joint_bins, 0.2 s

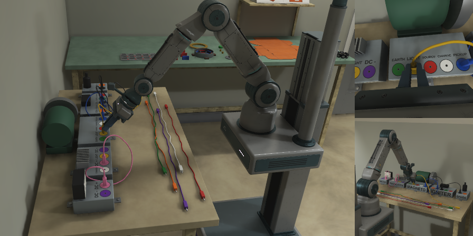R joints 1 33 0 110 8 -3 -8, 683 -14 880, 65 -2 -76, -3 -100 0, 11. Torso joints 459. Base. Camera 715 1209 1580, -22 -85 -48, -97 22 5

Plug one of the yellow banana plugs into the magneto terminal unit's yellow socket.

129 130 129 128 128 126 128 0 128 128 128 128
